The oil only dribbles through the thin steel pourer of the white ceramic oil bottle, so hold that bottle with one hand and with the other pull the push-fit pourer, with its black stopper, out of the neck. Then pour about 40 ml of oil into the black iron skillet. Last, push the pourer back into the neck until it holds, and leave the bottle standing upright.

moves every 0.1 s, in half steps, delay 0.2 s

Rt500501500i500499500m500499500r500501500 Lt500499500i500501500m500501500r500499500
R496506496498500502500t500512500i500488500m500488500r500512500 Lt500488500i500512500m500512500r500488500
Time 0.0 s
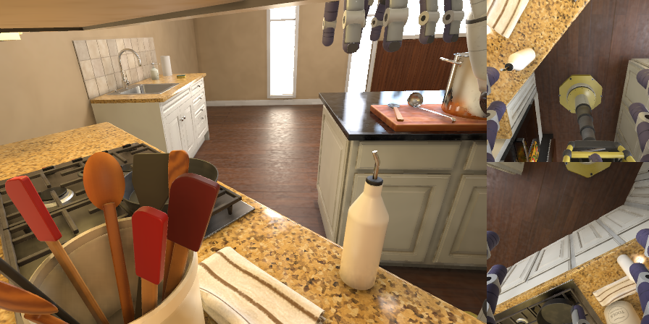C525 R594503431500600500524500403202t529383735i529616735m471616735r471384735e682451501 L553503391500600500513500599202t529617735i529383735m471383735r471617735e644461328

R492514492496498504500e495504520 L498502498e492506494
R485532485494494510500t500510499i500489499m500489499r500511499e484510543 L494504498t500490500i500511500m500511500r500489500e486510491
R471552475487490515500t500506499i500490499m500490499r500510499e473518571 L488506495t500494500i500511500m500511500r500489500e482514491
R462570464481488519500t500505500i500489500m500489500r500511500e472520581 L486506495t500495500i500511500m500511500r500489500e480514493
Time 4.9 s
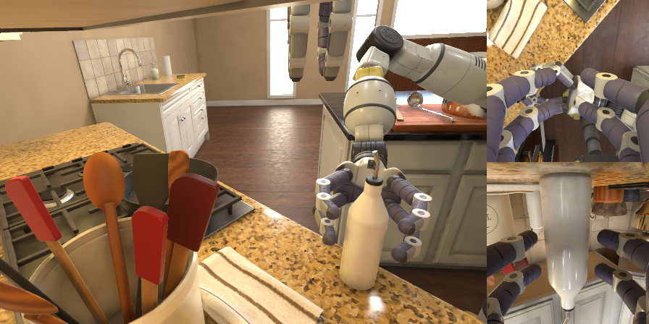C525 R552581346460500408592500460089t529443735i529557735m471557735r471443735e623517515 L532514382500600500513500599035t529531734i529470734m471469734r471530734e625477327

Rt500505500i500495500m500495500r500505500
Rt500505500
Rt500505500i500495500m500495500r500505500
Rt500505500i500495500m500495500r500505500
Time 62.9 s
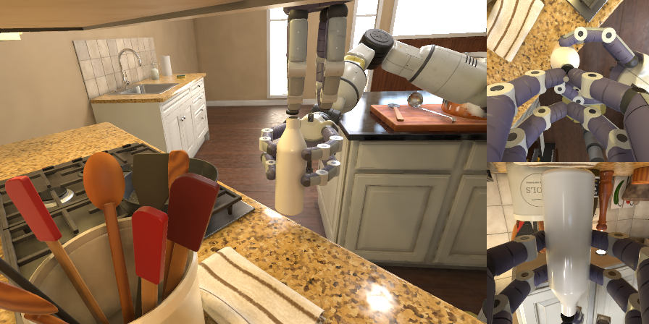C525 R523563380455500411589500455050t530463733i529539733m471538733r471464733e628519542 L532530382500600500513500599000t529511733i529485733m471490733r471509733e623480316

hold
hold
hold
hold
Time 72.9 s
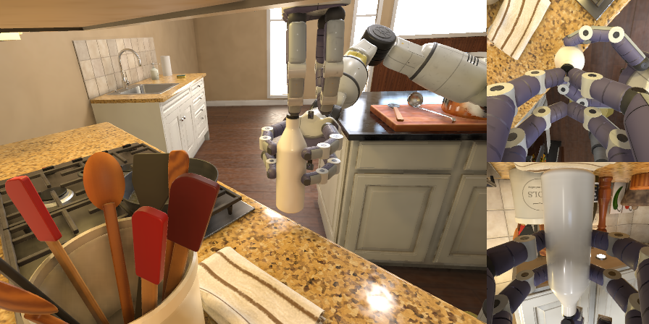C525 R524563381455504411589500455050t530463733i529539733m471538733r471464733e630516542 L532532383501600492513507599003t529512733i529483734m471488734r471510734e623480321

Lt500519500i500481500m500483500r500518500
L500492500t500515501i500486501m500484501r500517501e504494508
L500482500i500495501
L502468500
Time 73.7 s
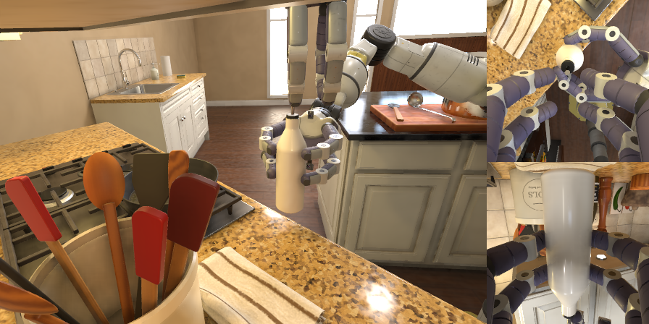C525 R523563381455505411589500455050t530463733i529539733m471538733r471464733e630516542 L532522383501600493513507599036t529531734i529469735m471470734r471530734e623479325

L500462500
L500470500
L502476502e503498532
Le503496520
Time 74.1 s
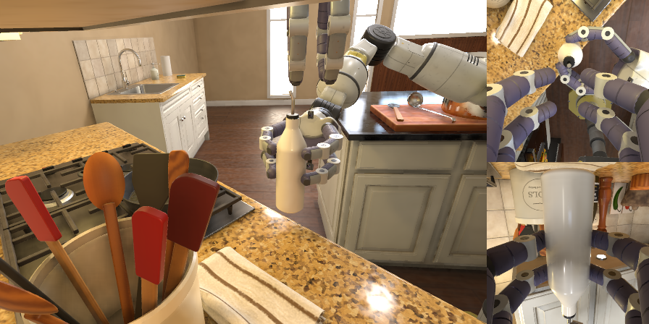C525 R523563381455505411589500455050t530463733i529539733m471538733r471464733e630516542 L532514383501600493513506599036t529531734i529469735m471469734r471530734e623480332

L500496500
L500500498
hold
hold
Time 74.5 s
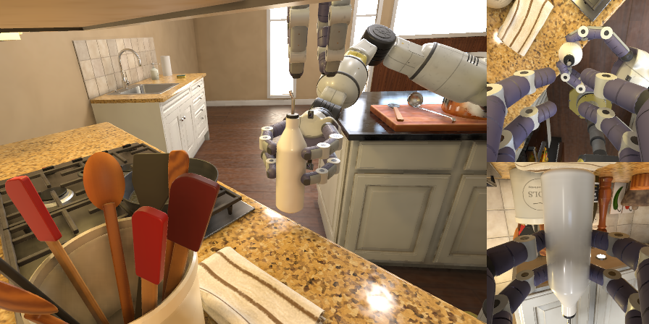C525 R523563381455505411589500455050t530463733i529539733m471538733r471464733e630516542 L532513383501600493513507599036t529531734i529469735m471469734r471530734e624479334

hold
hold
hold
L500500500
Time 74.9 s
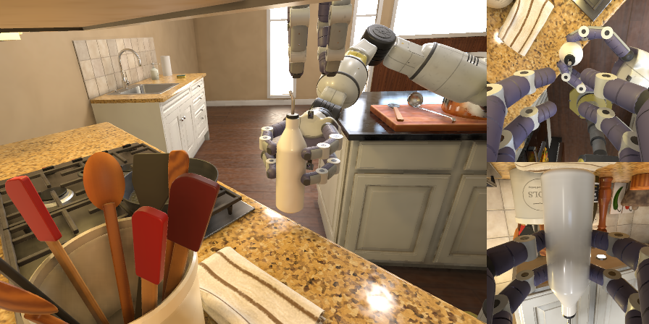C525 R523563381455505411589500455050t530463733i529539733m471538733r471464733e630516542 L532513383500600493513507599036t529531734i529469735m471469734r471530734e624479334

hold
hold
hold
hold
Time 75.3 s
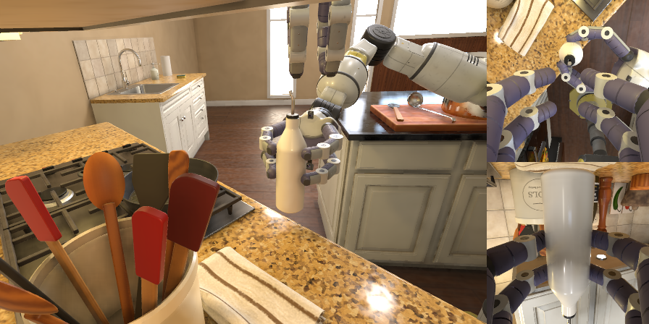C525 R523563381455505411589500455050t530463733i529539733m471538733r471464733e630516542 L532513383501600493513507599036t529531734i529469735m471469734r471530734e624479334

hold
hold
R506500490
R515502481
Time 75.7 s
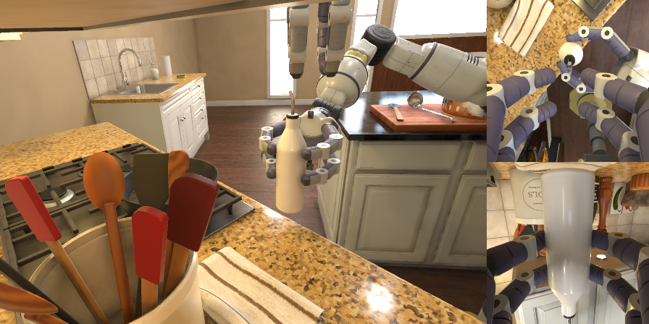C525 R523563381455505411589500455050t530463733i529539733m471538733r471464733e630516542 L532513383501600493513507599036t529531734i529469735m471469734r471530734e624479334

R528504459500498500500e495496480
R538506444e493492470
R551508426500496500500e490488456
R560512417e490484446
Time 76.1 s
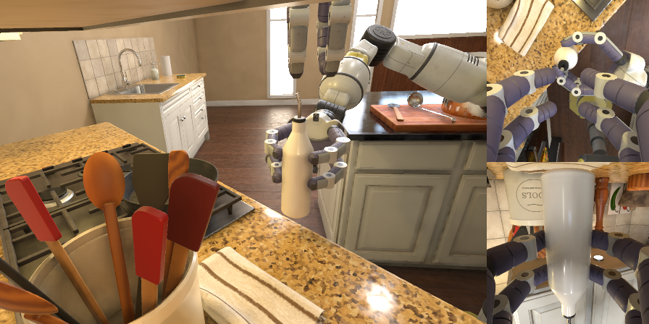C525 R528564374456504410590500456050t530463733i529539733m471538733r471464733e629516538 L532513383501600493513507599036t529531734i529469735m471469734r471530734e624479334

R562510413500496500500e493478436
R562514413e495476432
R560516415502496500500e495478428
R558526418502496500500e495484428
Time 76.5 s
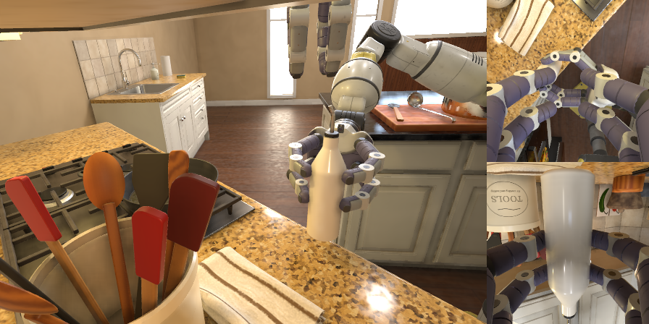C525 R542567355458504409591500458050t530463733i529539733m471538733r471464733e627512526 L532513383501600493513507599036t529531734i529469735m471469734r471530734e624479334

R543540442e493498442
R528548463e490512460
R511538484e489518479
R506524492500498500500e492514490
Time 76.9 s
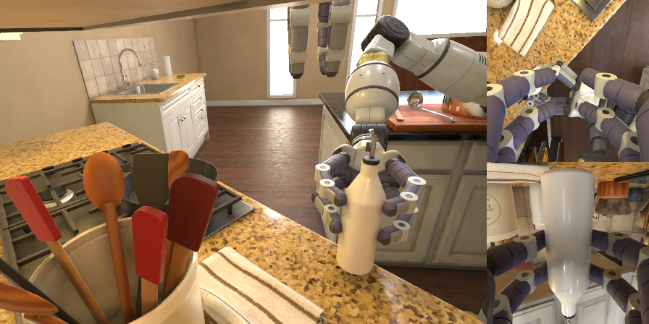C525 R550576343459505409591500459050t530463733i529539733m471538733r471464733e626511514 L532513382501600493513507599036t529531734i529469735m471469734r471530734e624479334

R502516498e496508496
R502516498
R500514500
R500510500
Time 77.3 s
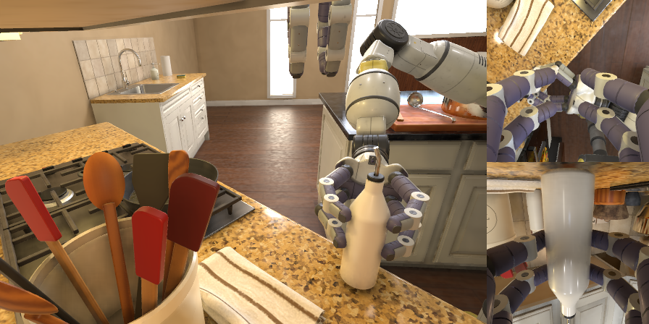C525 R550580343460504408592500460050t530463733i529539733m471538733r471464733e624514512 L532513382500600493513507599036t529531734i529469735m471469734r471530734e624479334

hold
hold
hold
hold
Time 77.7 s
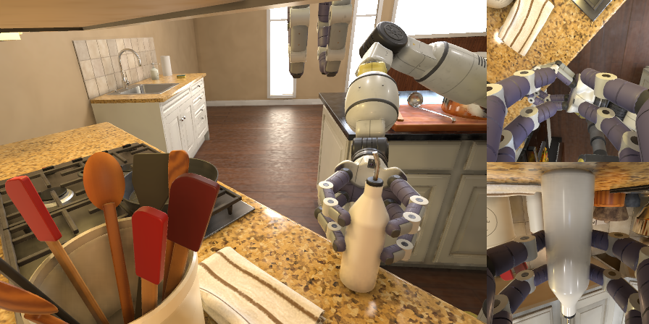C525 R550580343460504408592501460050t530463733i529539733m471538733r471464733e624515512 L532513383500600493513507599036t529531734i529469735m471469734r471530734e624479334

R502504500t500532488i500455482m500456482r500543482
Rt500512496i500482495m500482495r500517495
Rt500499500i500501500m500501500r500499500
R500504502t500497500i500502500m500502500r500498500
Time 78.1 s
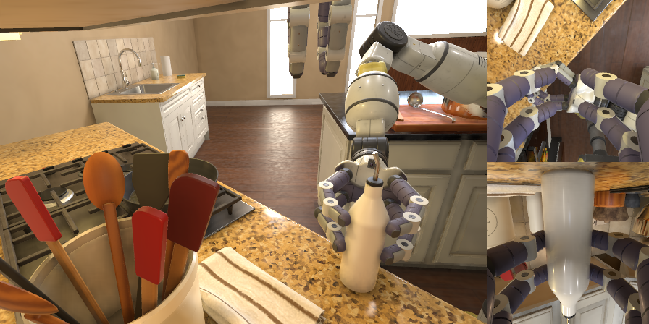C525 R550580343460505408592501460052t530462733i529540733m471538733r471463733e624514512 L532513383500600493513507599036t529531734i529469735m471469734r471530734e624479334

Rt500496500i500504500m500504500r500496500
Rt500484501i500515501m500516501r500483501
Rt500471501i500530501m500532501r500468501
Rt500467501i500533501m500534501r500465501
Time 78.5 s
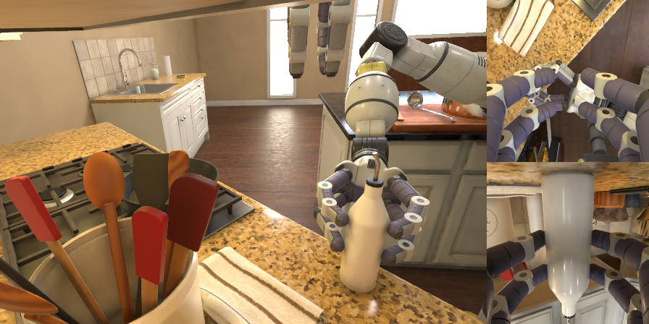C525 R550581343460505408592500460074t530450734i529550734m471549734r471451734e624515512 L532513383500600493513507599036t529531734i529469735m471469734r471530734e624479334

Ri500522500m500522500r500477500
hold
hold
hold
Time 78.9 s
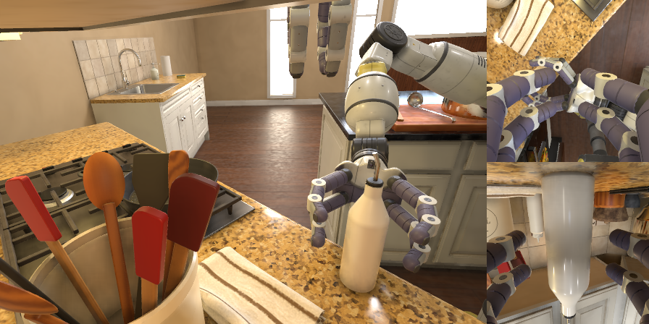C525 R550581343460505408592500460128t530423735i529577735m471577735r471423734e624515512 L532513383500600493513507599036t529531734i529469735m471469734r471530734e624479334

hold
hold
hold
hold
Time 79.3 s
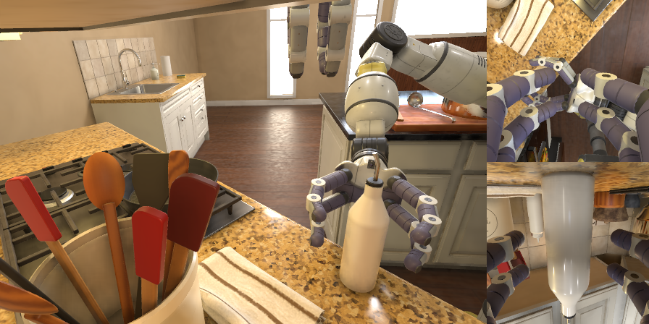C525 R550581343460505408592500460129t530423735i529578735m471577734r471423734e624515512 L532513383500600493513507599036t529531734i529469735m471469734r471530734e624479334

hold
R504500508
R509500518
R516498537e509486530
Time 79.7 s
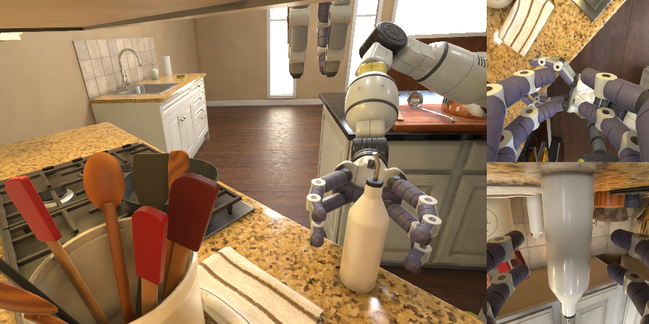C525 R550581343460505408592500460129t530423735i529578735m471577734r471423734e624515512 L532513382500600493513507599036t529531734i529469735m471469734r471530734e624479334

R524496553e514480547
R529488571e521476565
R535486580e525478575
R535472578e530474581
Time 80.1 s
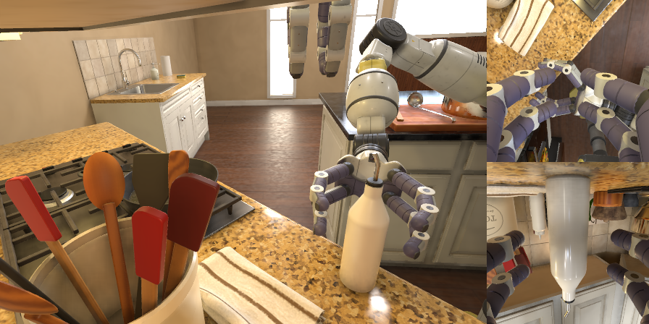C525 R555580354459505409591501459129t530423735i529578735m471577734r471423734e627510521 L532513382500600493513507599036t529531734i529469735m471469734r471530734e624479334

R533458574e536470582
R527458561e535474572
R522466549e530482557
R515476533e520490543
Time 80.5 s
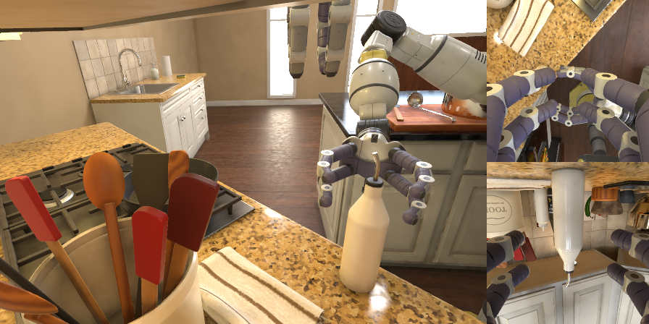C525 R562573369459505409591500459129t530422735i529578735m471577734r471423734e634503536 L532513383500600493513507599036t529531734i529469735m471469734r471530734e624479334

R509484520e513498529
R504492510
R500498504
hold
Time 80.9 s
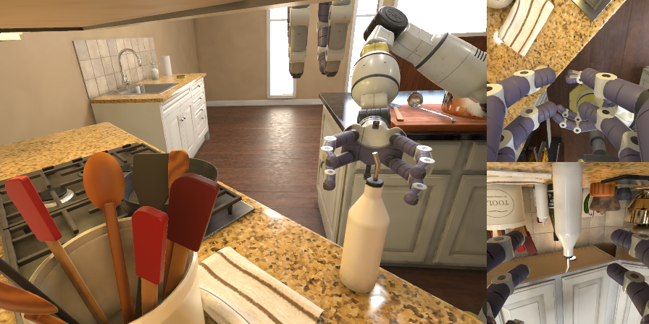C525 R564569374460505409592500460129t530422735i529578735m471577734r471423734e638501542 L532513383500600493513507599036t529531734i529469735m471469734r471530734e624479334

hold
hold
hold
hold
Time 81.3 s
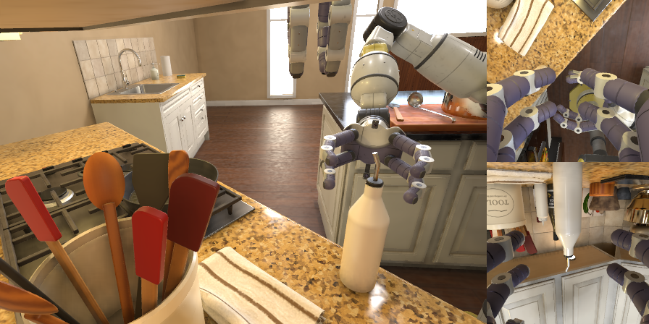C525 R564569374460505408592500460129t530422735i529578735m471577734r471423734e637502542 L532513383500600493513507599036t529531734i529469735m471469734r471530734e624479334

hold
hold
hold
hold
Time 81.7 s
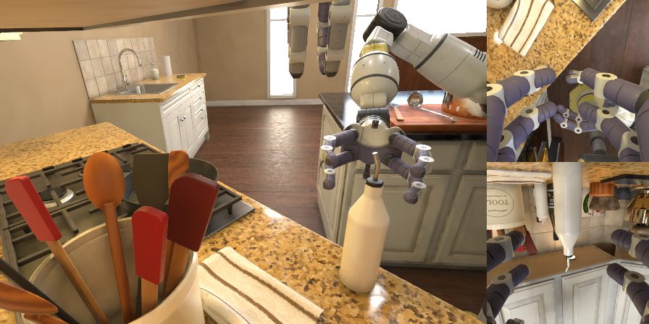C525 R564569374460505408592500460129t530422735i529578735m471577734r471423734e637502542 L532513383500600493513507599036t529531734i529469735m471469734r471530734e624479334

hold
hold
hold
hold
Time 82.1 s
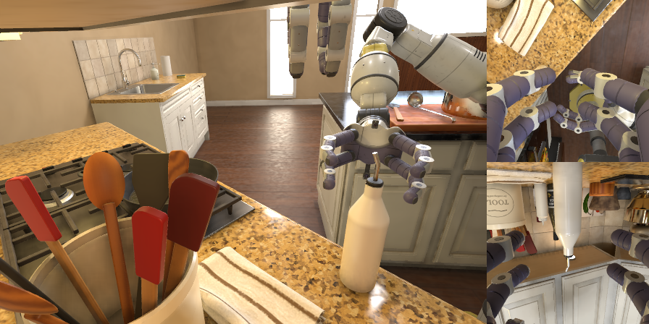C525 R564569374460505408592500460129t530422735i529578735m471577734r471423734e637502542 L532513383500600493513507599036t529531734i529469735m471469734r471530734e624479334

hold
hold
hold
hold
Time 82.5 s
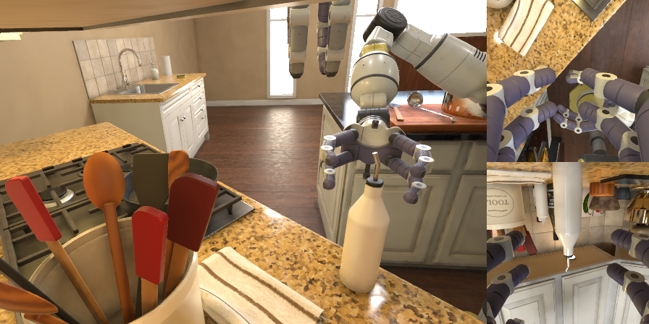C525 R564569374460505408592500460129t530422735i529578735m471577734r471423734e637502542 L532513383500600493513507599036t529531734i529469735m471469734r471530734e624479334

hold
hold
hold
hold
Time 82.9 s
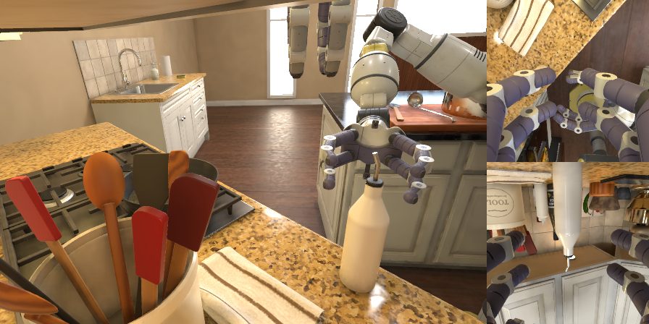C525 R564569374460505408592500460129t530422735i529578735m471577734r471423734e637502542 L532513383500600493513507599036t529531734i529469735m471469734r471530734e624479334

hold
hold
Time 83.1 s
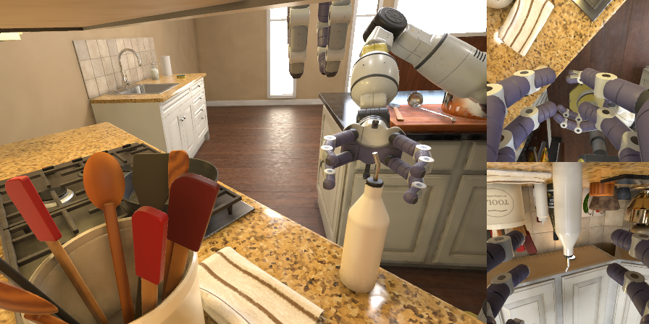C525 R564569374460505408592500460129t530422735i529578735m471577734r471423734e637502542 L532513383500600493513507599036t529531734i529469735m471469734r471530734e624479334

hold
hold
hold
hold
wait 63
done
